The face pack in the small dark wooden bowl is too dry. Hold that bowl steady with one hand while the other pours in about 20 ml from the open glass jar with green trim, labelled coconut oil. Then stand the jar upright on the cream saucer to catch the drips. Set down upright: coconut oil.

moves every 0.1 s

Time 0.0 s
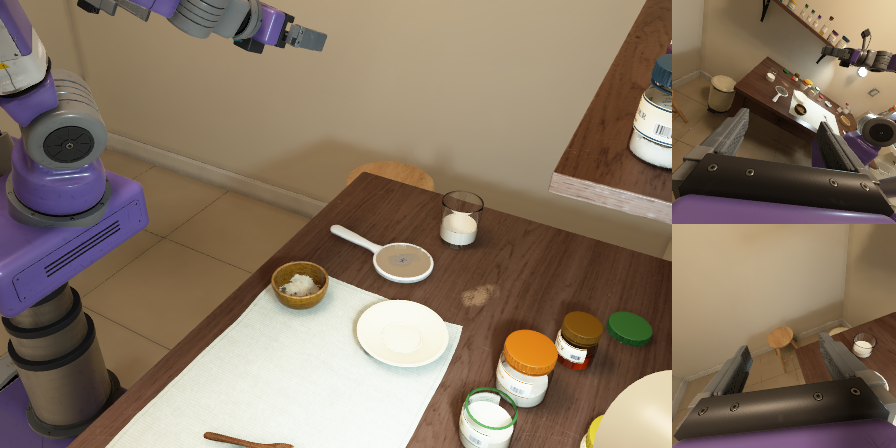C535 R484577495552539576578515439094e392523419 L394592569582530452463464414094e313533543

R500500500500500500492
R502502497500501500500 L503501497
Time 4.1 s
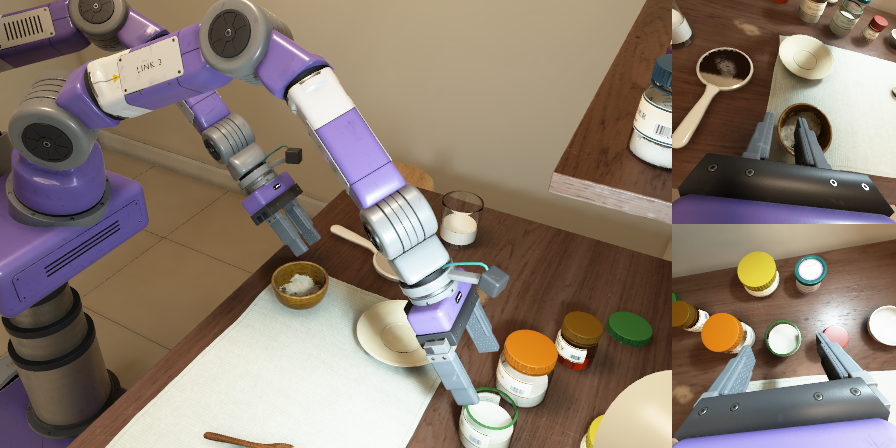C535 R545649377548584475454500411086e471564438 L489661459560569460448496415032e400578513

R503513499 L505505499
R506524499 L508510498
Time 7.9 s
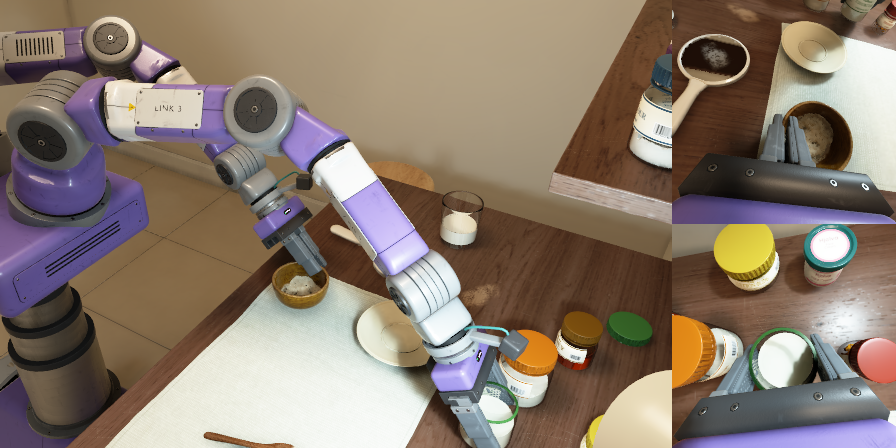C535 R554670374549584476456500410072e476587432 L493672457560569460448496415008e402592511

R488468510500489500500
R478474517500485500500
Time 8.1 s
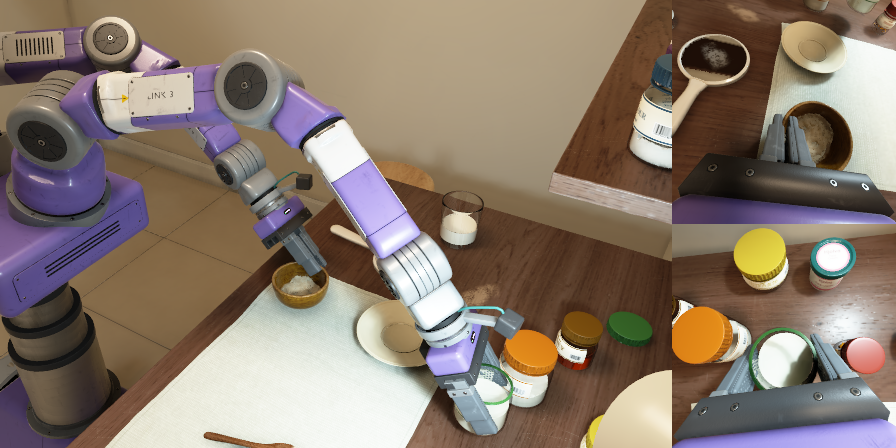C535 R551663377551584480465500406072e474578432 L493672457560569460448496415008e402592511

R471486523500483500500
R469494526500481500500
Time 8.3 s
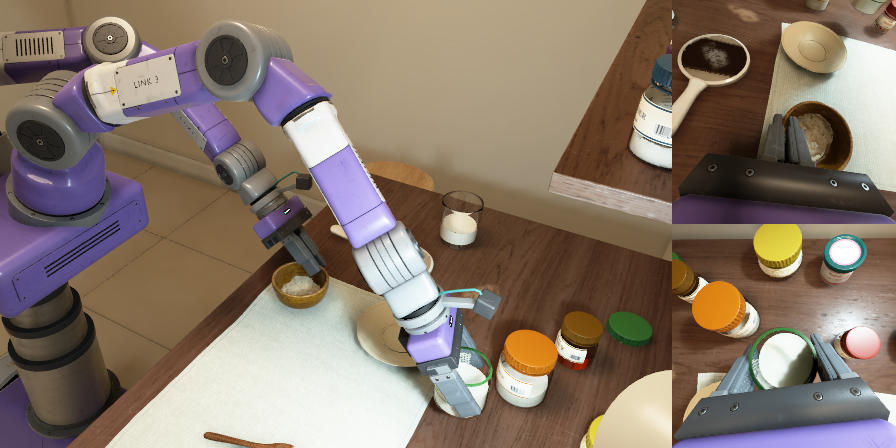C535 R544661383553584487477500403072e470567430 L493672457560569460448496415008e402592511

R469497526501481500500
R469498526501481500500
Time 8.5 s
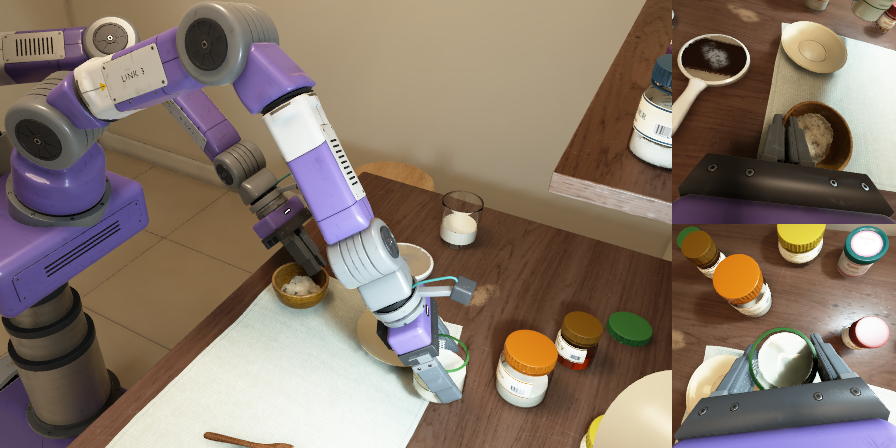C535 R537661388554584495491500400072e466560427 L493672457560569460448496415008e402592511

R469499525500481500500
R470499524500481500500
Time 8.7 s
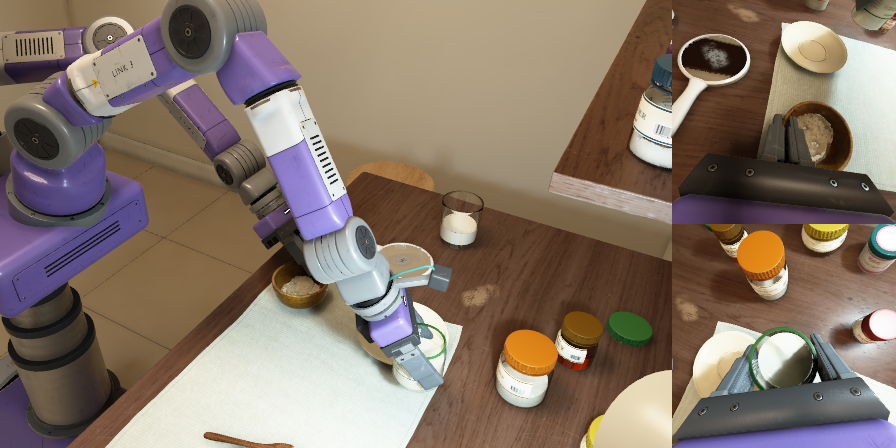C535 R531660394555584503506499400072e463556426 L493672457560569460448496415008e402592511

R471499523500481501500
R471498523500481501500
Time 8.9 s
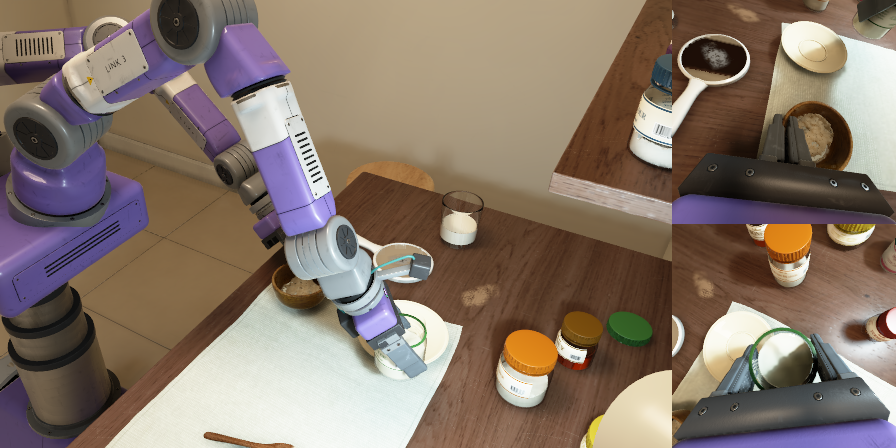C535 R525660399553584510520499402072e460553425 L493672457560569460448496415008e402592511

R470499524501481500500
R470499523501482500500
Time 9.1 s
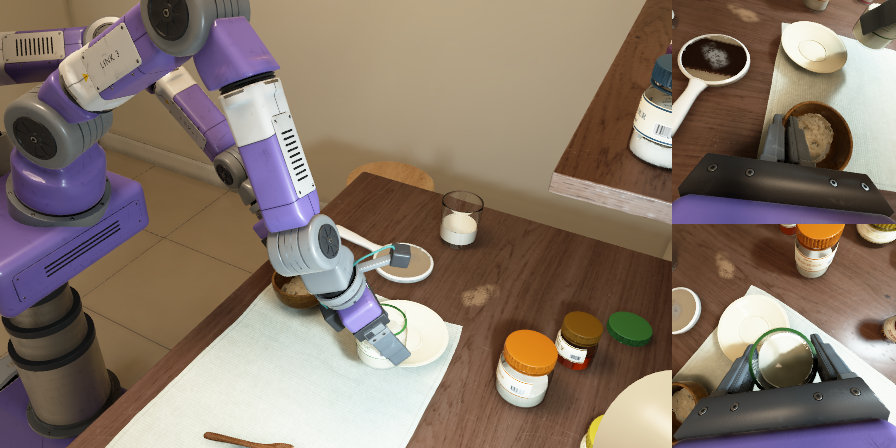C535 R518660404551584518534500406072e458550425 L493672457560569460448496415008e402592511

R470499522500482500500
R470499523500481500500
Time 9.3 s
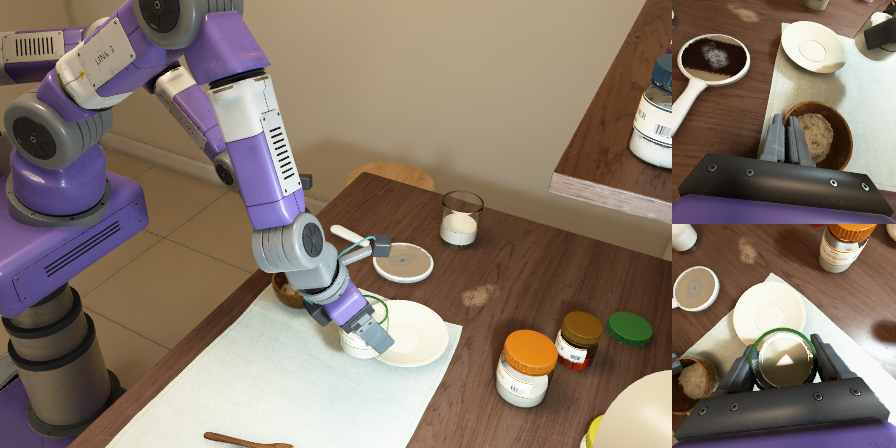C535 R512660409549584525546499411072e456548424 L493672457560569460448496415008e402592511

R470498523501481500500
R470498523501481501500
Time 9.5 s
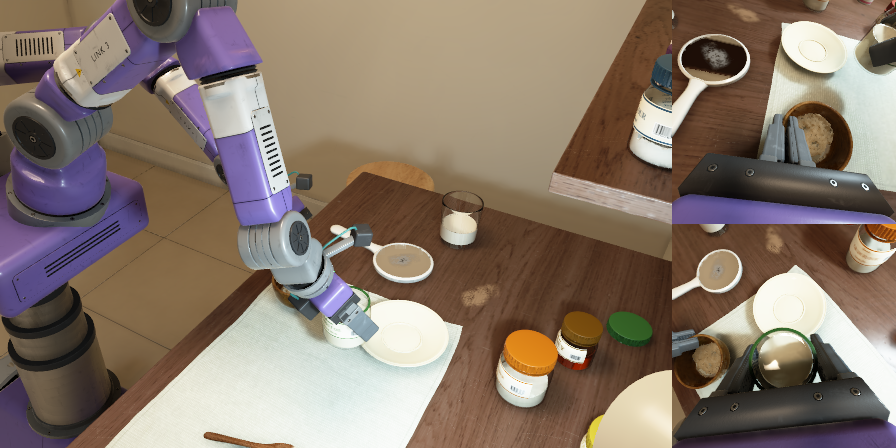C535 R505659414545584532559500419072e455546424 L493672457560569460448496415008e402592511

R469499522500482501500
R468499523500482500500
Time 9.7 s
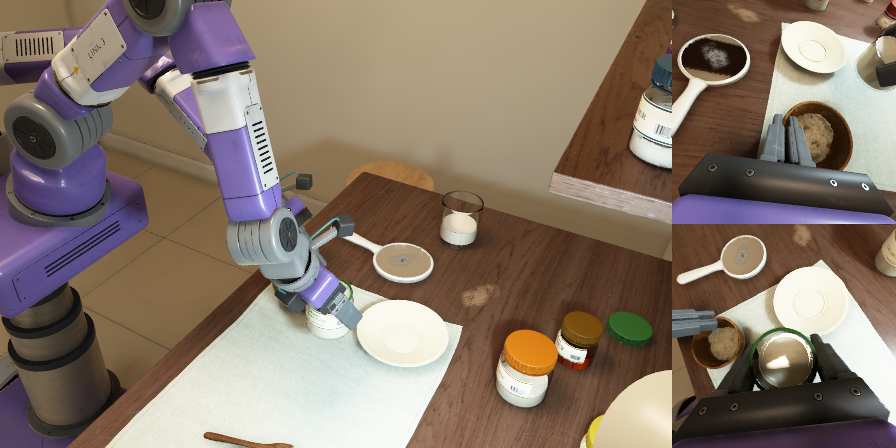C535 R499659420539584537569500428072e453544425 L493672457560569460448496415008e402592511

R468498523500481500500
R467499524500481500500
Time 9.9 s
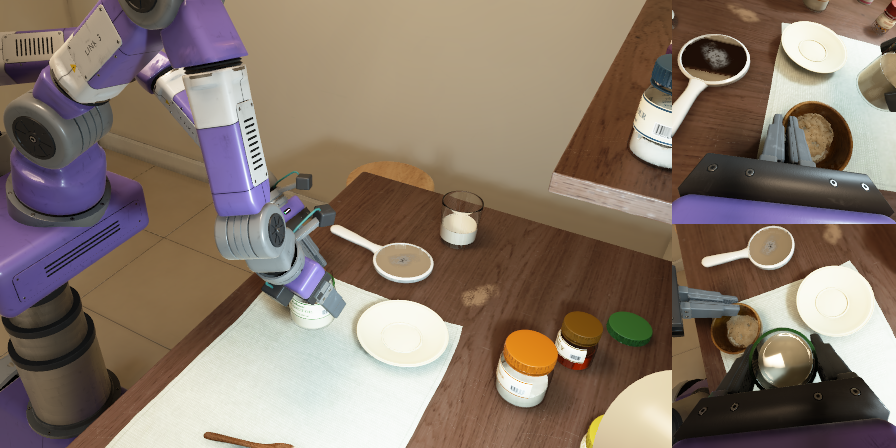C535 R492659425534584543579499439072e452543425 L493672457560569460448496415008e402592511

R467499525500482500500
R466498525500482501500
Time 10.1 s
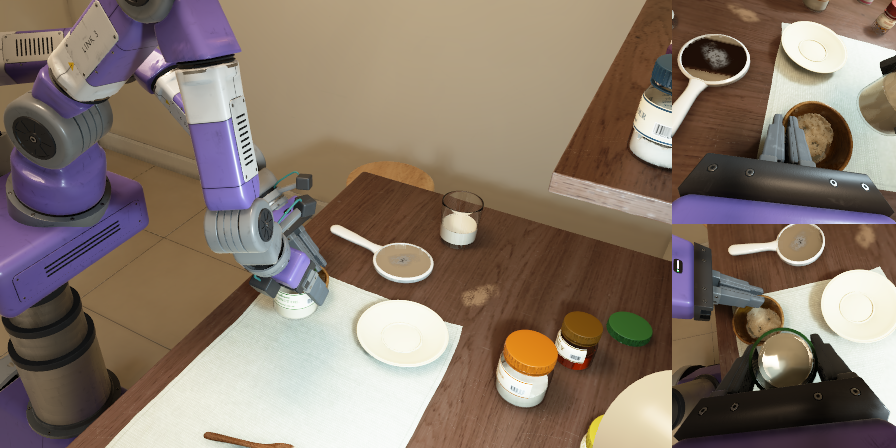C535 R484659430528584547587499450072e450541426 L493672457560569460448496415008e402592511

R467498523500483501500
R472499519501486500500
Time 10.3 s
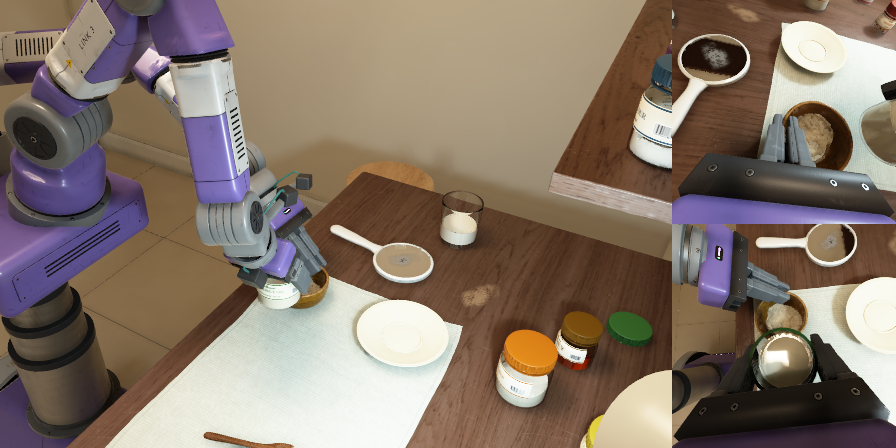C535 R477658435522584550592500461072e449539427 L493672457560569460448496415008e402592511

R479499515501490500500
R488499509500494501500
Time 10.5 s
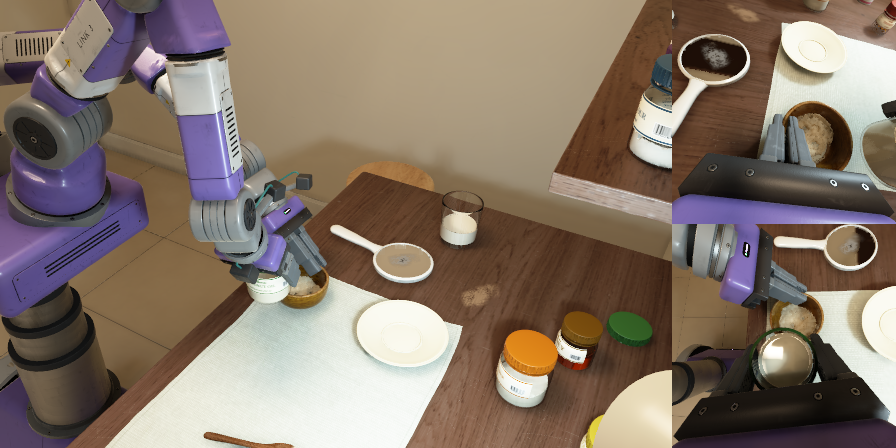C535 R473658438518584552594500467072e448538427 L493672457560569460448496415008e402592511

R494499504500497501500
R497499501500499500500
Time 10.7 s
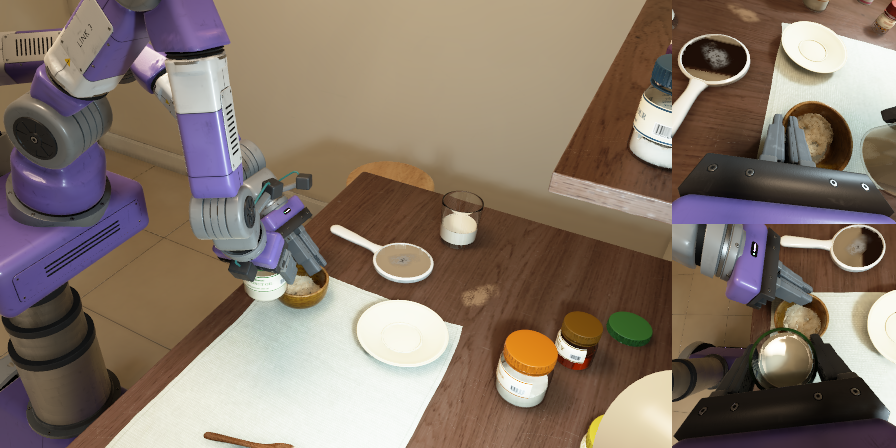C535 R472658439517584552595500469072e448538428 L493672457560569460448496415008e402592511

L500501500
R500500500
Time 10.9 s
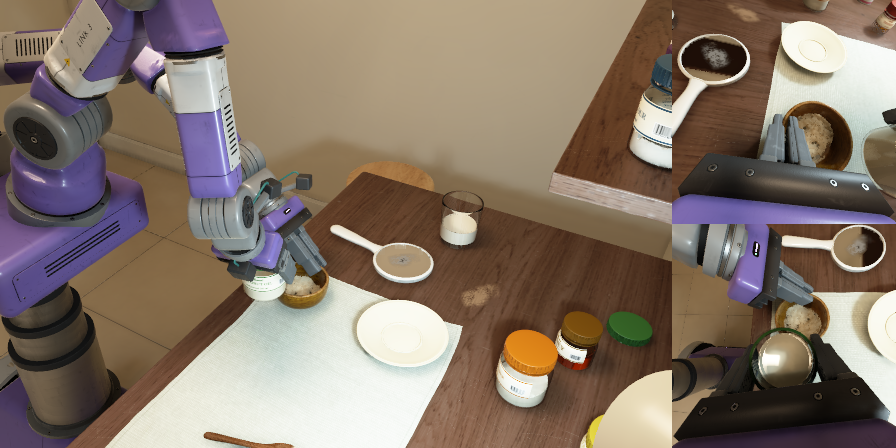C535 R472658439517584552595500469072e448538427 L493672457560569460448496415008e402592511

hold
hold
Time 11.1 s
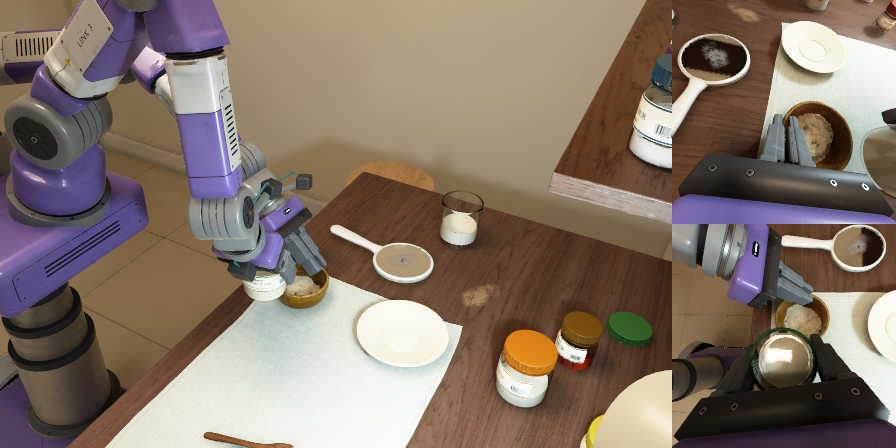C535 R472658439517584552595500469072e448538427 L493672457560569460448496415008e402592511

R499499499498500502500
R498498498496500505500
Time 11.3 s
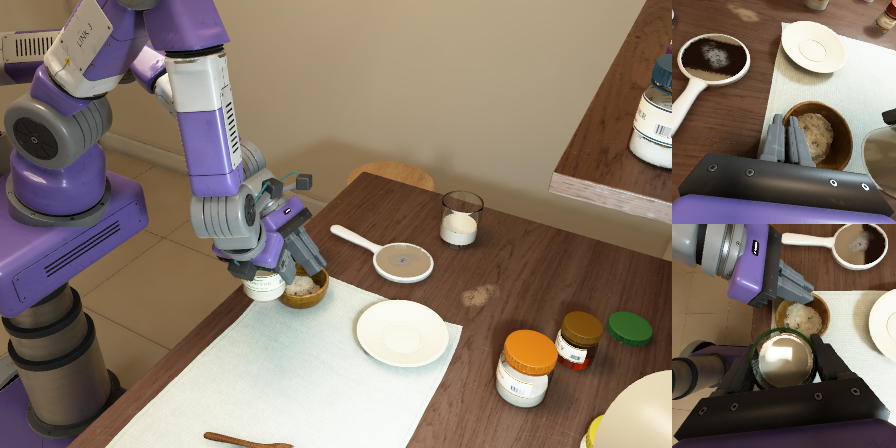C535 R472658439515585550595502469072e448538428 L493672457560569460448495415008e402592512

R497498498492500509500
R497499498489500512500
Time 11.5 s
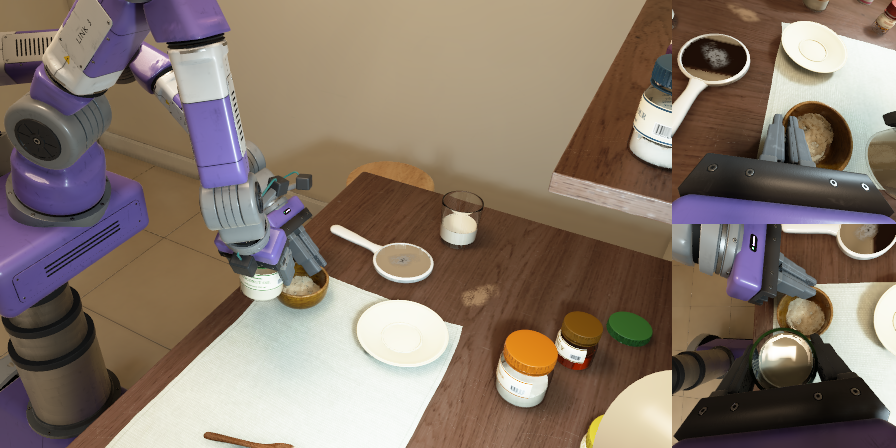C535 R471658438508589544595507468072e447536430 L493672457560569460448495415008e402592512

R498500498488500513500
R500501499488500513500
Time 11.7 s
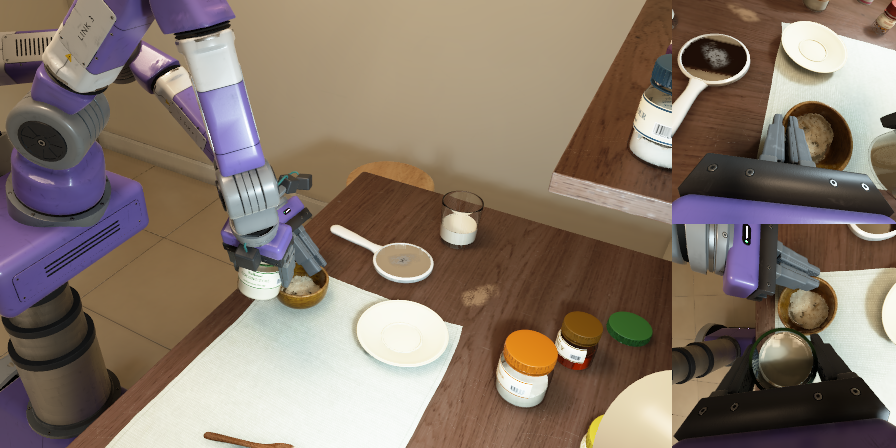C535 R471658438499593536594514468072e446535433 L493672457560569460448495415008e402592511

R501502500488500513500
R501503501488500513500
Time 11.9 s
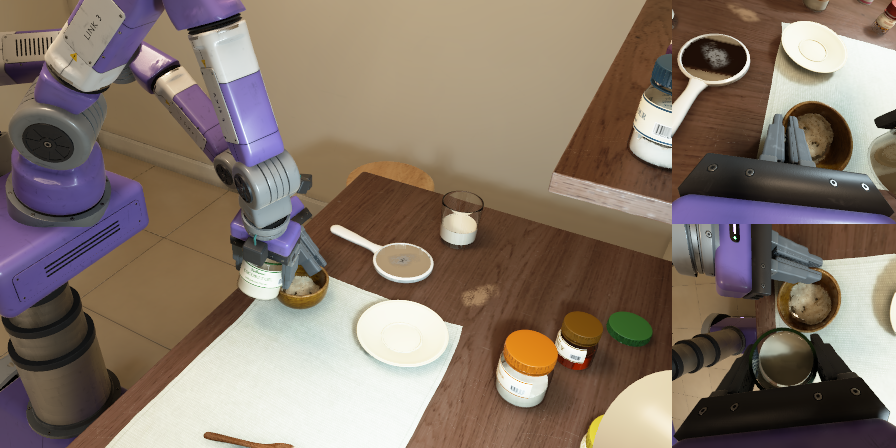C535 R471659438490596528592520466072e448535436 L493672457560569460448495415008e402592511

R501504501488500514500
R502505501487500514500
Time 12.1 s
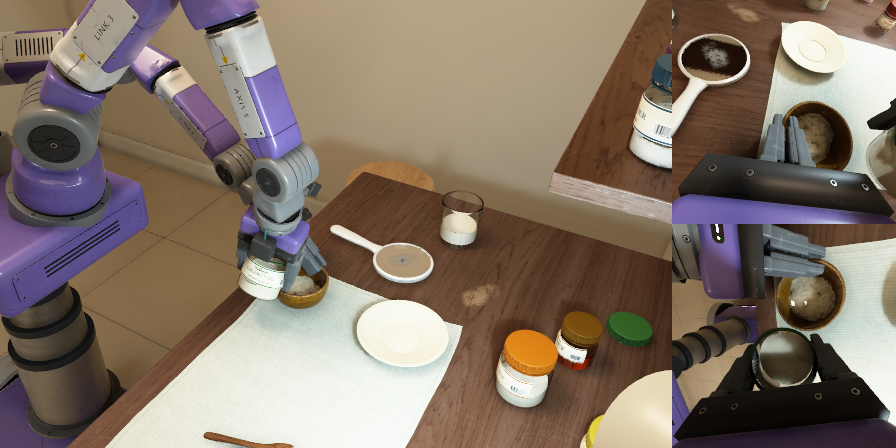C535 R471660438479596519590526464072e451537441 L493672457560569460448495415008e402592511

R501505501487500513500
R500504500488500513500
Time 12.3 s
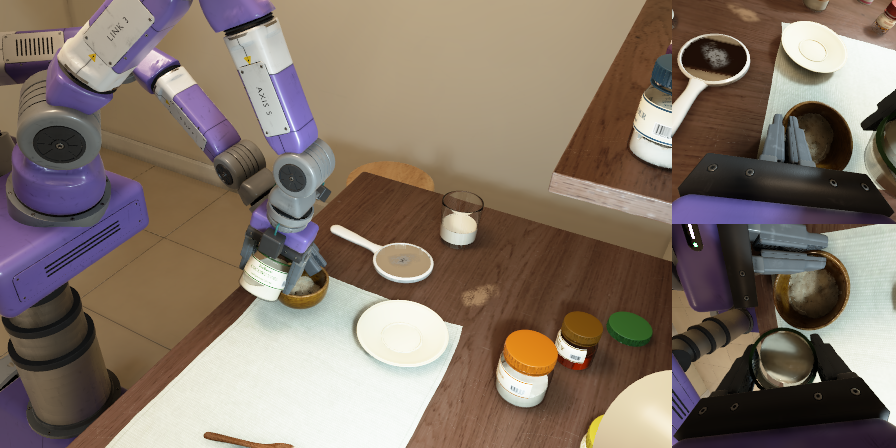C535 R472661438470595510587532462072e454539446 L493672457560569460448495415008e402592511

R499503499488501513500
R499501499487501513500
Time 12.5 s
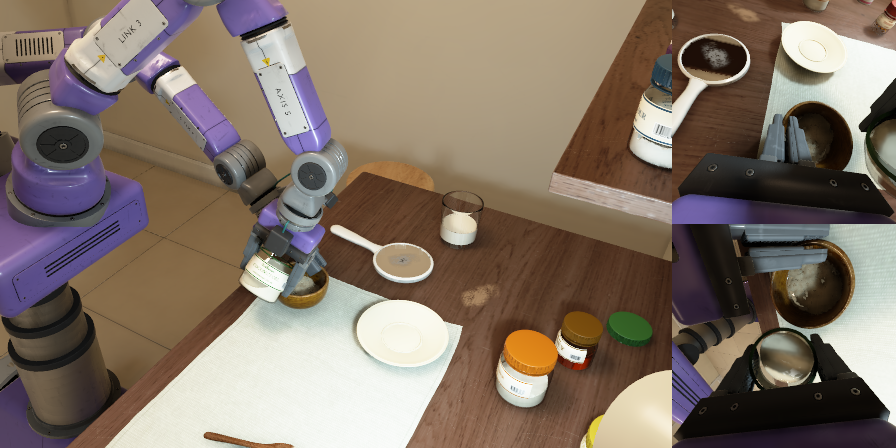C535 R471662438460592501583536458072e458543451 L493672457560569460448495415008e402592512

R498499499488500513500
R498498498488499513500
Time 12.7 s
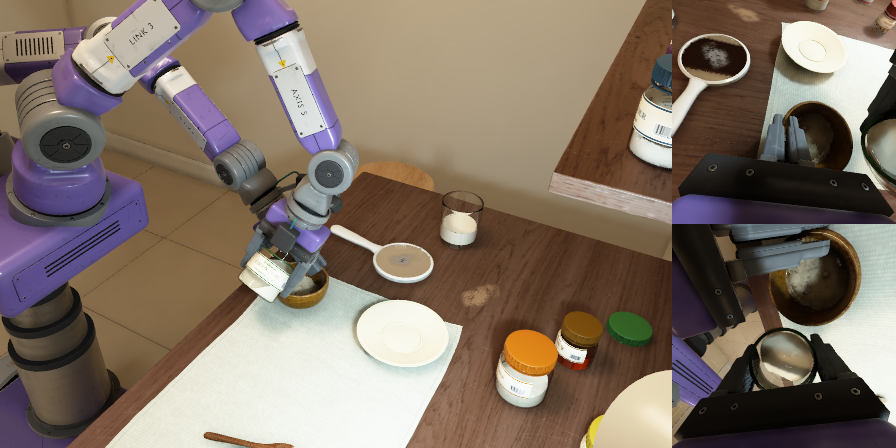C535 R471661438451587493579541455072e461547457 L493672457560569460448495415008e402592512

R499498498490500510500
R500499500494500507500
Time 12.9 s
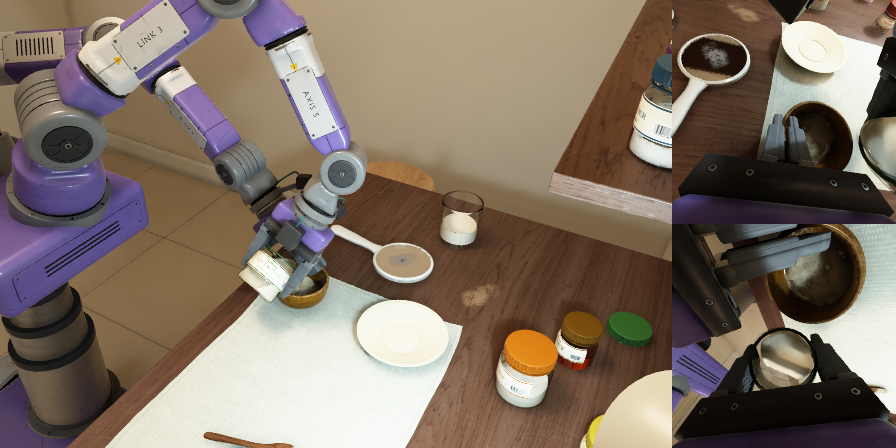C535 R471661437445583487576543452072e463550461 L493672457560569460448495415008e402592512

R499499500496500505500
R499500500497500503500
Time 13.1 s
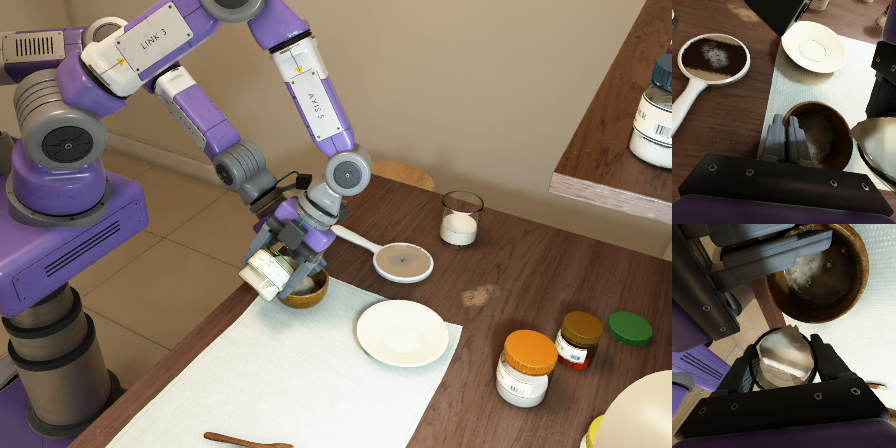C535 R471661437443581485575544451072e464552462 L493672457560569460448495415008e402592512

R500500500498500502500
hold
